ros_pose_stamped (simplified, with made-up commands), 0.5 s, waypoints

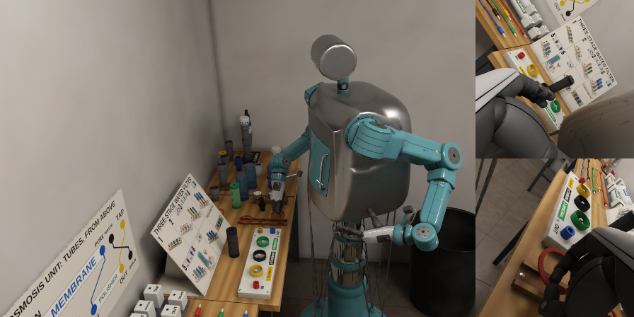R 241 -176 43, 0 0 -100, 51 86 0, 0, tips 18 37 106, 19 53 108, 7 45 64. L 63 203 218, 24 -97 3, -91 -22 34, 96, tips 15 12 123, 21 -106 124, 4 -106 125. Base. Camera 556 1287 1017, -10 -90 -42, -98 15 -9
right_pose: {position: {x: 0.2407, y: -0.1760, z: 0.0434}, orientation: {x: -0.263, y: -0.965, z: 0.001, w: 0.000}}
right_gripper: {position: 0.0000}
right_thumb: {thumb_x: 0.0177, thumb_y: 0.0369, thumb_z: 0.1060}
right_index: {index_x: 0.0193, index_y: 0.0531, index_z: 0.1078}
right_middle: {middle_x: 0.0065, middle_y: 0.0446, middle_z: 0.0642}
left_pose: {position: {x: 0.0627, y: 0.2026, z: 0.2180}, orientation: {x: 0.615, y: -0.326, z: 0.480, w: 0.533}}
left_gripper: {position: 0.0960}
left_thumb: {thumb_x: 0.0152, thumb_y: 0.0120, thumb_z: 0.1231}
left_index: {index_x: 0.0212, index_y: -0.1057, index_z: 0.1242}
left_middle: {middle_x: 0.0041, middle_y: -0.1062, middle_z: 0.1253}
base: {forward: 0.0000, left: 0.0000, turn_left: 0.000}

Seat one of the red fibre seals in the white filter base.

right_pose: {position: {x: 0.3273, y: 0.0031, z: 0.0731}, orientation: {x: -0.359, y: -0.933, z: -0.002, w: 0.000}}
right_gripper: {position: 0.0003}
right_thumb: {thumb_x: 0.0185, thumb_y: 0.0402, thumb_z: 0.1041}
right_index: {index_x: 0.0199, index_y: 0.0494, index_z: 0.1057}
right_middle: {middle_x: 0.0065, middle_y: 0.0446, middle_z: 0.0640}
left_pose: {position: {x: 0.0628, y: 0.2026, z: 0.2180}, orientation: {x: 0.615, y: -0.326, z: 0.480, w: 0.533}}
left_thumb: {thumb_x: 0.0151, thumb_y: 0.0119, thumb_z: 0.1231}
base: {forward: -0.0001, left: 0.0000, turn_left: 0.000}
